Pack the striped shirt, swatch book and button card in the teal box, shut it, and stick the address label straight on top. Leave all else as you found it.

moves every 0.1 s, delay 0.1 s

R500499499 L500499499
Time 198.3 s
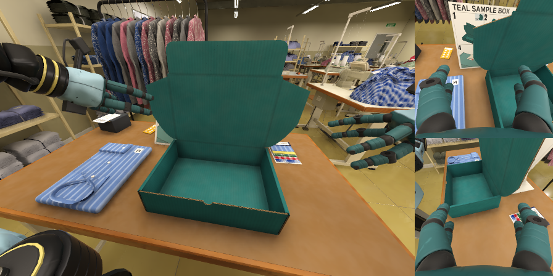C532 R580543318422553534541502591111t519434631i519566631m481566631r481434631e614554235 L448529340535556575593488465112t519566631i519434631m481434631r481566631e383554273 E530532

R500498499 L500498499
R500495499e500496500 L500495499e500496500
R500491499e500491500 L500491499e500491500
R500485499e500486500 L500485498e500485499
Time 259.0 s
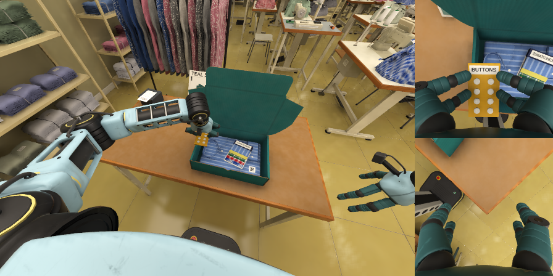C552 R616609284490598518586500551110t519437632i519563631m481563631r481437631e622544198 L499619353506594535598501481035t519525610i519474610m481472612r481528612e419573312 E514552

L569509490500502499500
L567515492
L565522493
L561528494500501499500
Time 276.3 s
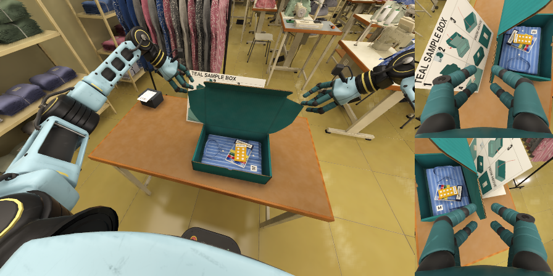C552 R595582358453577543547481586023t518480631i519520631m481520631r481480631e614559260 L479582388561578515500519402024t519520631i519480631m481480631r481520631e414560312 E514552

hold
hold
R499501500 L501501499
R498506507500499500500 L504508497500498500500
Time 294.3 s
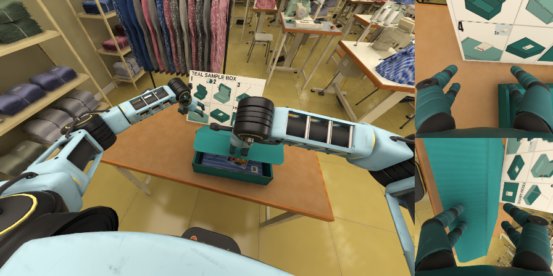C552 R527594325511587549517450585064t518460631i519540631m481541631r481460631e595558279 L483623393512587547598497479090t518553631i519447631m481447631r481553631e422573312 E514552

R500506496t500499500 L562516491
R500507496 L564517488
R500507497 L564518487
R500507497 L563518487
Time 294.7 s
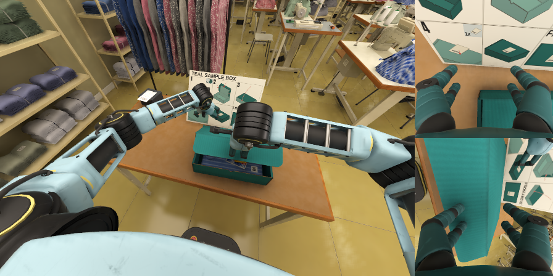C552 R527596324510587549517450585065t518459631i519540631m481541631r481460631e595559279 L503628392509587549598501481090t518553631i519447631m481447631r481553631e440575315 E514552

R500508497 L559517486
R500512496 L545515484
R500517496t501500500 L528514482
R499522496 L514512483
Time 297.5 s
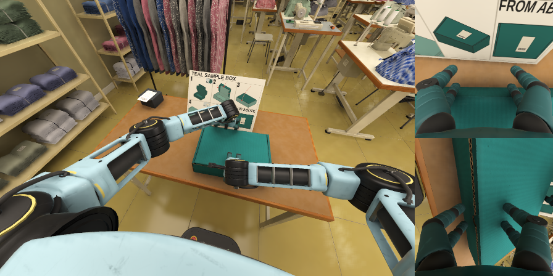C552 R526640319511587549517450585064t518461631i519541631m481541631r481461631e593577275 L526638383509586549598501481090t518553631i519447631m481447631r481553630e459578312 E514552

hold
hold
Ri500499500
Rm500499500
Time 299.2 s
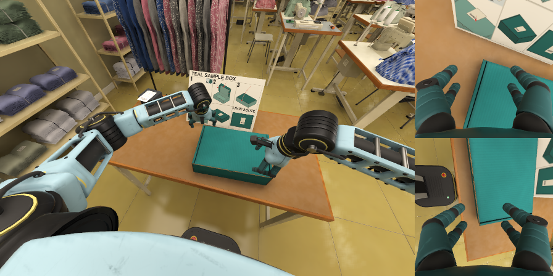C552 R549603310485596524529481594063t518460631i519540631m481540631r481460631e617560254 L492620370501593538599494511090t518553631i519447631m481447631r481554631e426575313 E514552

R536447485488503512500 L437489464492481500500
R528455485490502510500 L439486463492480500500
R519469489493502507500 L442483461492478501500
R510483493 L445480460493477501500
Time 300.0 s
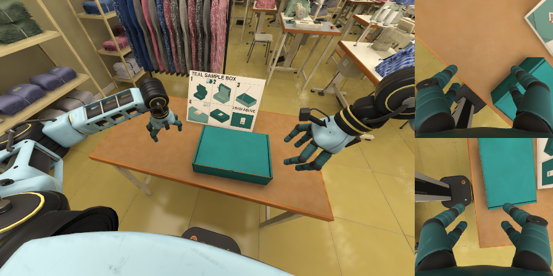C552 R562584304471595510534500594063t518460631i519540631m481541631r481460631e624553241 L455610347488597522584498554090t518553631i519447631m481447631r481554631e397568298 E514552

hold
L499499498
hold
hold
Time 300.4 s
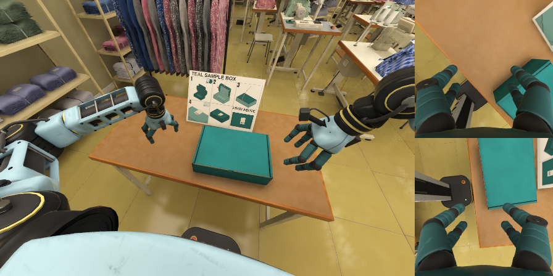C552 R562584304471595510534500594063t518460631i519540631m481541631r481460631e624553241 L453609345486597519582500558090t518553631i519447631m481447631r481554631e395567297 E514552

hold
hold
R499499499 L499500499
hold
hold
L499499499
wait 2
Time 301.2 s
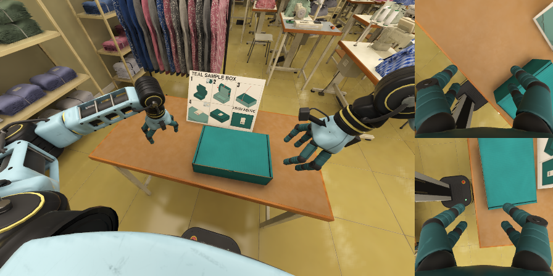C552 R562584304471595510534500594063t518460631i519540631m481541631r481460631e624553241 L453609345486597519582500558090t518553631i519447631m481447631r481554631e395567297 E514552

B501504496
B505514486
B511528473
B517540460
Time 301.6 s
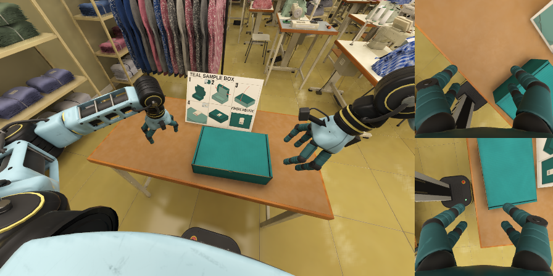C552 R561584305470595510534500594063t518460631i519540631m481541631r481460631e623553243 L452608345486597520582501558090t518553631i519447631m481447631r481554631e394567296 E514552

R494500503 L494503503500500499500 B520549451
B522553447
B521552449
B519545455
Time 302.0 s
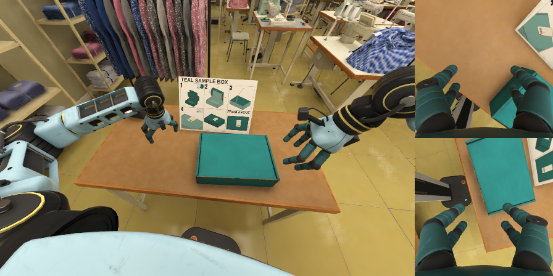C552 R562584304471595510534500594063t518460631i519540631m481541631r481460631e627553242 L453609345486597519582500558090t518553631i519447631m481447631r481554631e396567293 E514552

B514535465
B508521479
hold
L503497496
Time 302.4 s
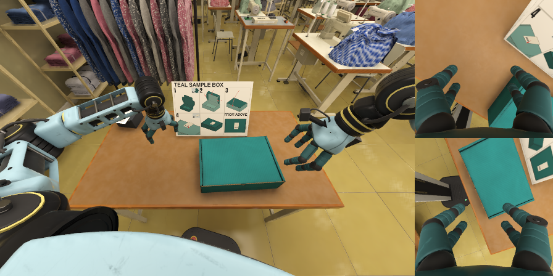C552 R562584303471595510534501594063t518460631i519540631m481541631r481460631e626553240 L454609344487597519582500558090t518553631i519447631m481447631r481554631e396567295 E514552

hold
hold
hold
hold
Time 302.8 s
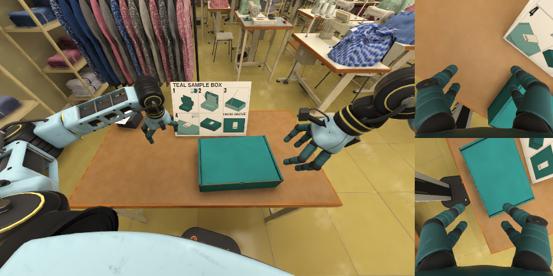C552 R561584304470595510534500594063t518460631i519540631m481541631r481460631e623553242 L453609345486597520582500558090t518553631i519447631m481447631r481554631e394567297 E514552

hold
hold
hold
hold
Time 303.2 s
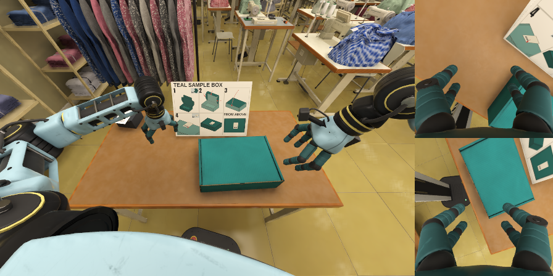C552 R561584304471595510534500594063t518460631i519540631m481541631r481460631e624553241 L453609345486597520582500558090t518553631i519447631m481447631r481554631e395567297 E514552

hold
hold
L491502501500499497500t501496500i500503500m500503500r500497500
L480505504500497493500t501488500i500512500m500512500r500489500
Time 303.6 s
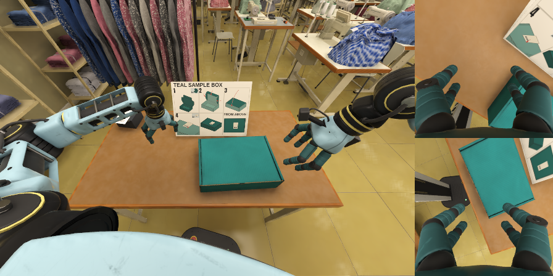C552 R562584304471595510534500594063t518460631i519540631m481541631r481460631e624553241 L453609345486597520582500558090t518553631i519447631m481447631r481554631e395567297 E514552

L463509508501495487500t500488500
L450513511503493483500t500488500i500512500m500512500r500489500
L440515513505492481500t500488500i500512500m500511500r500489500
L436515514507491481500t500488500i500512500m500512500r500489500
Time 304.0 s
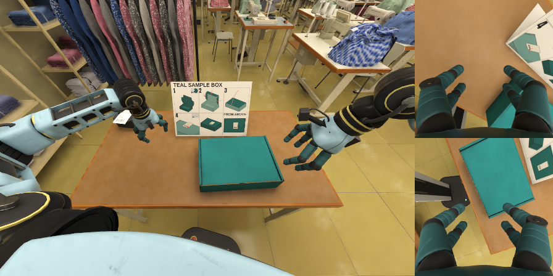C552 R561584304471595510534500594063t518460631i519540631m481541631r481460631e624553241 L441613348500598520577487562064t519539631i519460631m481459631r481542631e386562287 E514552

L434514514509490481500t500488500i500512500m500512500r500489500
L434514515511490482500t500490500i500512500m500512500r500488500
L434514515513489484500t500495500i500505500m500505500r500489500
L434515516514488485500t500496500i500505500m500506500r500494500
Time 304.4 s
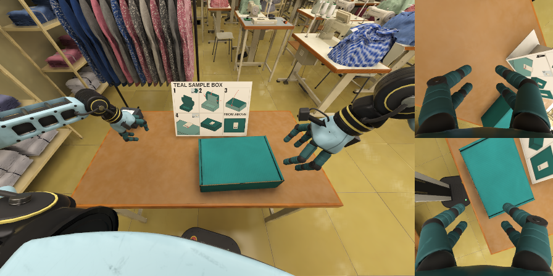C552 R562584304471595510534500594063t518460631i519540631m481541631r481460631e624553242 L420618354518594530565465568037t519525631i519473631m481472631r481530632e378548271 E514552

L434516516514486487500t500499500i500502500m500502500
L435517516515485488500t500494499i500509498m500509498r500492498
L438517517515484490500t500499500i500502500m500502500r500497500
L441518518515483492500m500501500
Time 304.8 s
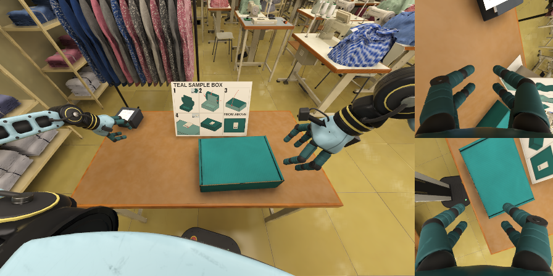C552 R562584304471595510534500594063t518460631i519540631m481541631r481460631e624553242 L399624360527584548547445569027t519521631i519478631m481478631r481523631e377543265 E514552

L445519520514482493500t500502500r500501500
L450520521513481494500r500501500
L457520524512480494500
L466520525511480495500
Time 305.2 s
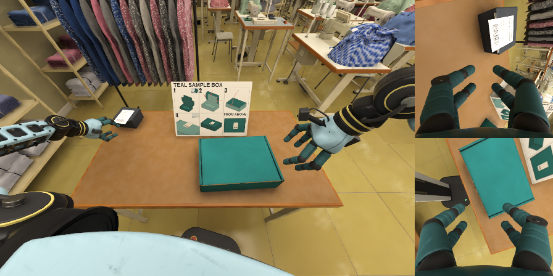C552 R562584304471595510534500594063t518460631i519540631m481541631r481460631e624553242 L380630368522572565527431567029t519523631i519477631m481477631r481523631e377548267 E514552

L478517523508483496500
L489513519506487497500
L497507512503492499500
hold
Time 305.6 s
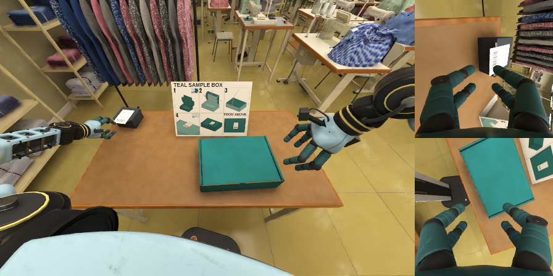C552 R562584304471595510534500594063t518460631i519540631m481541631r481460631e624553241 L372635376513565575511424564030t519523631i519477631m481477631r481523631e379554272 E514552

L502500501501498500500
hold
L501499499
hold
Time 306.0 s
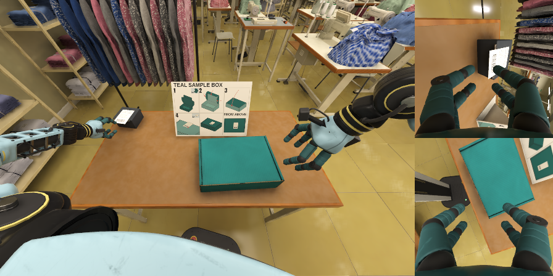C552 R562584304471595510534500594063t518460631i519540631m481541631r481460631e624553242 L372635377511564576509423564030t519523631i519477631m481477631r481523631e379555274 E514552

hold
hold
hold
L502499499
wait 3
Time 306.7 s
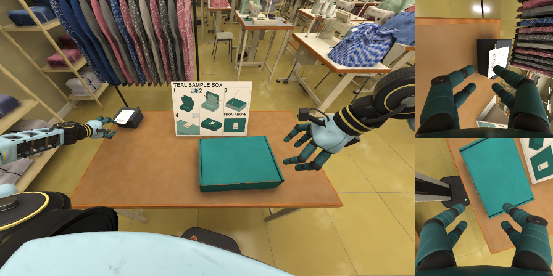C552 R562584304471595510534500594063t518460631i519540631m481541631r481460631e624553242 L372635377511564576509423564030t519523631i519477631m481477631r481523631e379555274 E514552

L501503506
L502508514500501500500
L502513522
L503515526
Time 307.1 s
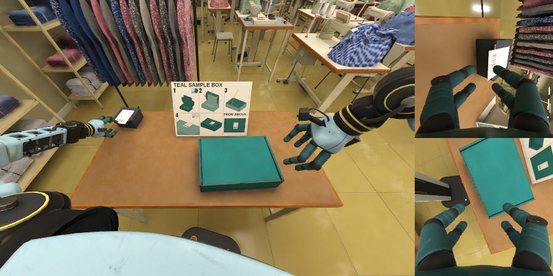C552 R562584304471595510534500594063t518460631i519540631m481541631r481460631e624553242 L373637380512564576509423563030t519523631i519477631m481477631r481523631e380557276 E514552

L503510524
L504505521
L503500518
L503499516
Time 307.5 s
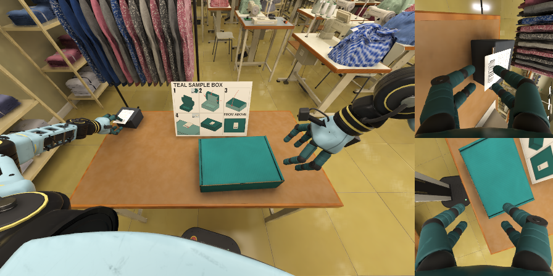C552 R562584304471595510534500594063t518460631i519540631m481541631r481460631e624553241 L374641388512564576510423564030t519523631i519477631m481477631r481523631e385563283 E514552

L502499511
hold
hold
hold
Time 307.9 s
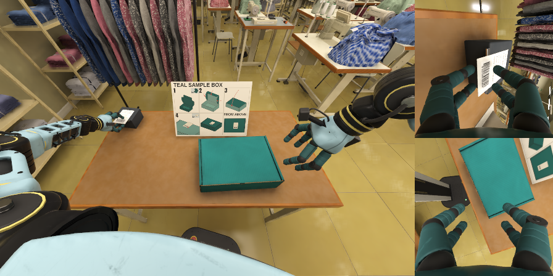C552 R562584304471595510534500594063t518460631i519540631m481541631r481460631e624553241 L374641392512564576510423564030t519523631i519477631m481477631r481523631e388566288 E514552

hold
Lt500486500i500509500m500508500r500492500
hold
Lt500486499i500509500m500509500r500491500
Lt500493499i500510499m500509499r500491499
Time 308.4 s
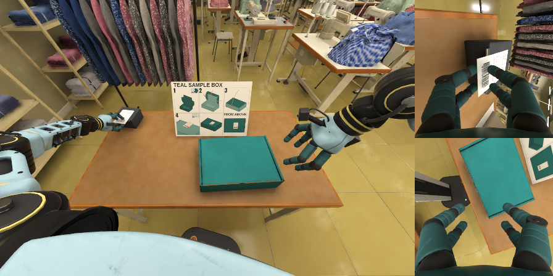C552 R562584304471595510534500594063t518460631i519540631m481541631r481460631e624553241 L374641392512564576510423564011t519511631i519484631m481483631r481517631e388566288 E514552

Li500509499m500509499r500490499
Lt500499500m500507499
Li500507498
Lt500498500i500509497m500505499r500496499
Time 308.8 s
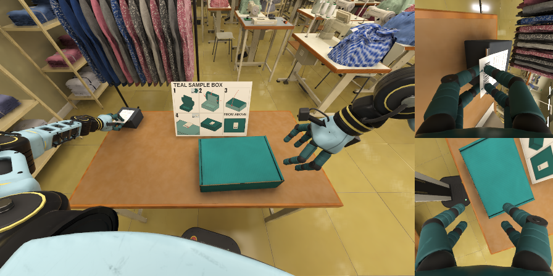C552 R562584304471595510534500594063t518460631i519540631m481541631r481460631e624553241 L374641392512564576510423563000t519508631i519491631m481491631r481508631e388566288 E514552

L501499499t500497500i500510496m500507498r500495498
Lt500496499i500511495m500508497r500493497
Lt499495499m500509497r500491496
Lt499494498i500510495m500509497r500490496
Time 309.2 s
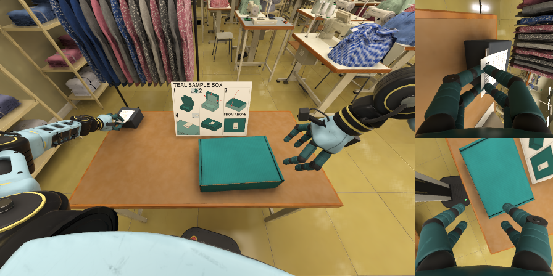C552 R562584304471595510534500594063t518460631i519540631m481541631r481460631e624553242 L374640392511564576510423563000t519508631i519494631m481493630r481508631e387565288 E514552

hold
hold
L501495500499501500500
L501489500498501500500
L501483502498500500500
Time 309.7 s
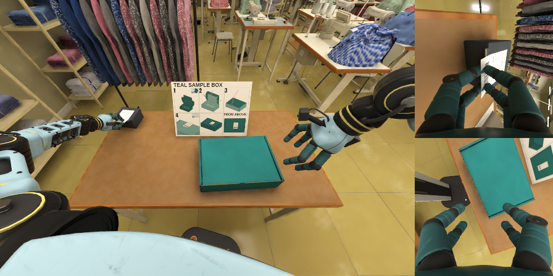C552 R562584304471595510534500594063t518460631i519540631m481541631r481460631e624553242 L374640392512564576510424564000t518507631i519494630m481494631r481507631e387565288 E514552

L502478502498500500500
L502473504498500501500
L502470506497500501500e500483505
L502467508496500501500
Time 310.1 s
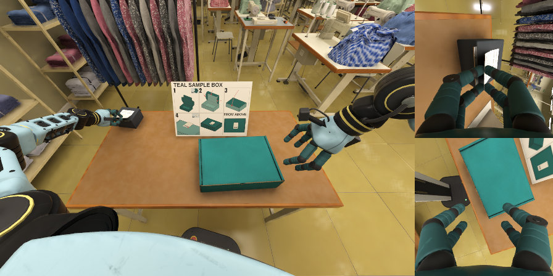C552 R562584304471595510534500594063t518460631i519540631m481541631r481460631e624553241 L374633393512566574510425566000t518507631i519495630m481494631r481507631e386561287 E514552

L502464508496500500500
L501460503494500501500
L500457497493500501500
L499459492493500501500
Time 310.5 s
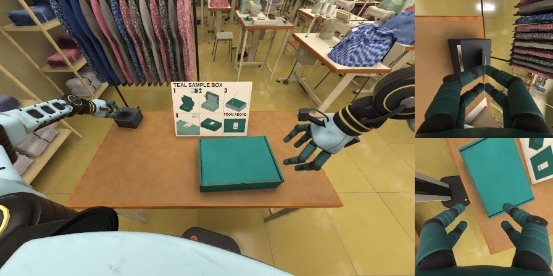C552 R562584304471595510534500594063t518460631i519540631m481541631r481460631e624553241 L375621396511571570511429570000t518507631i519495630m481494631r481507631e386555288 E514552

L499466491494499501500
L499479493
L499489496498500501500
hold
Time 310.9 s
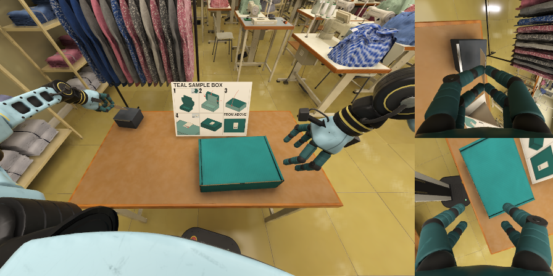C552 R562584304471595510534500594063t518460631i519540631m481541631r481460631e624553242 L374611394510575565511434574000t518507631i519495630m481494631r481507631e384551285 E514552

L501498499
hold
hold
hold
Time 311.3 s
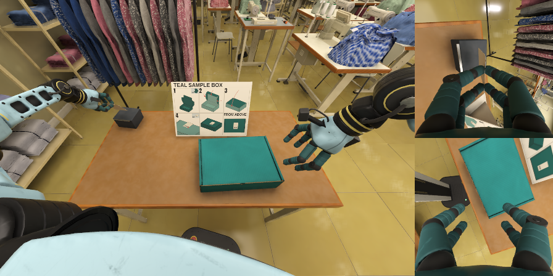C552 R562584304471595510534500594063t518460631i519540631m481541631r481460631e624553241 L374611393510576565512434575000t518507631i519495630m481494631r481507631e384551284 E514552

L512499495
L525499491499499500500
L543498484498498500500
L556497479497498500500
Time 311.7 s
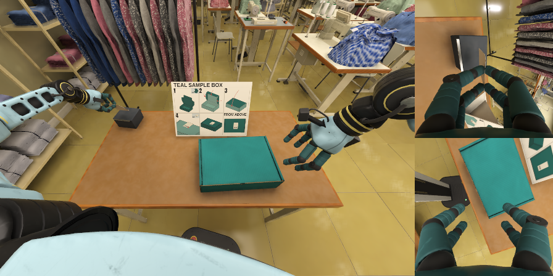C552 R562584304471595510534500594063t518460631i519540631m481541631r481460631e624553241 L379611392509576564511435575000t518507631i519495630m481494631r481507631e383551283 E514552

L565496476498498500500
L568496475498498499500
L569497475497498499500
L569498475497498499500
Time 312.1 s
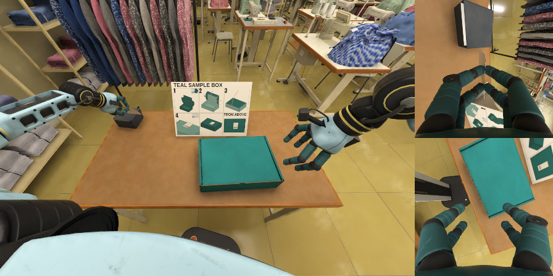C552 R562584304471595510534500594063t518460631i519540631m481541631r481460631e624553242 L400610385507578563509437577000t518507631i519495630m481494631r481507631e380552277 E514552

L569498475497498500500
L570497474497498500500
Re501500500 L570496474497498499500e509492519
L570496474497498499500e513490524
